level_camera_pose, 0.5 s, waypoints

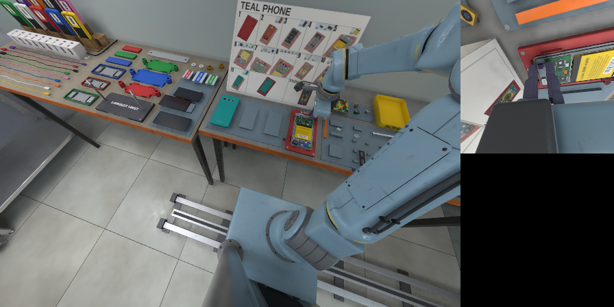R 321 457 412, 0 100 0, -30 0 -95, 13. Base. Camera 1309, 0 89 46, 100 0 0
R580614353500600500470500405013 B500500500

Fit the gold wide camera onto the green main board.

R592609358500600500506500400017
